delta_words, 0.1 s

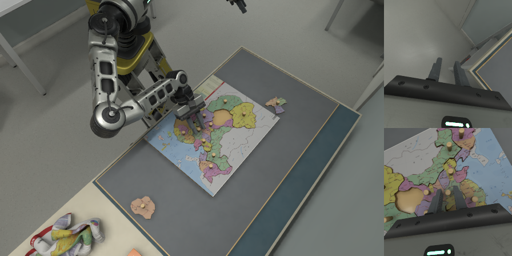R 19 878 508, 37 80 -47, -78 -1 -62, 27. L 235 793 1107, 57 82 -3, -6 0 -100, 30. Base. Camera 917, -1 86 50, 100 1 0

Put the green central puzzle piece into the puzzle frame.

R right 0 tipaway 0 open 5 L right 0
